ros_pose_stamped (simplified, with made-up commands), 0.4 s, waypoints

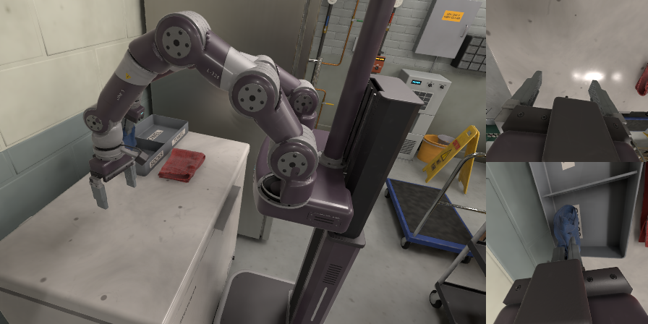R 678 -94 985, 31 -8 -95, -95 1 -31, 9. L 499 224 978, 0 0 -100, -17 -99 0, 94. Base. Camera 82 728 1484, 14 -83 -54, -97 -23 10
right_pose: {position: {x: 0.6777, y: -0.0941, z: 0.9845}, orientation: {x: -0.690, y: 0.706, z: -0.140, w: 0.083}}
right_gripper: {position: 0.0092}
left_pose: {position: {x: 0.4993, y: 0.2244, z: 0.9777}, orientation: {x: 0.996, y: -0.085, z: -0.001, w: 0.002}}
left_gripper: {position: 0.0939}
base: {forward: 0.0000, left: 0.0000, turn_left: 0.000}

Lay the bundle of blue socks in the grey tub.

right_pose: {position: {x: 0.6497, y: -0.0938, z: 0.9253}, orientation: {x: -0.696, y: 0.708, z: -0.107, w: 0.050}}
right_gripper: {position: 0.0054}
left_pose: {position: {x: 0.4991, y: 0.2243, z: 0.9778}, orientation: {x: 0.996, y: -0.085, z: -0.001, w: 0.002}}
left_gripper: {position: 0.0940}
base: {forward: -0.0002, left: -0.0001, turn_left: 0.000}
